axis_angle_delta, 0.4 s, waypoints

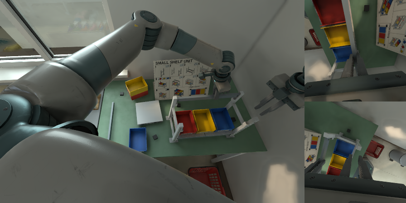R 585 -283 348, 0 0 -100, -71 -71 0, 22. L 650 -104 253, 13 -23 -96, 85 52 -1, 12. Base. Head 27 58. Camera 119 29 866, 47 24 -85, 45 -89 0

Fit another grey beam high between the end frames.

right position: 0.0 0.0 0.0; rotation: -0.99 -0.15 0.02 0.1
left position: 0.0 0.0 -2.4; rotation: 0.61 -0.79 -0.07 0.1; gripper: 0.0
base: 0.0 0.0 0.0
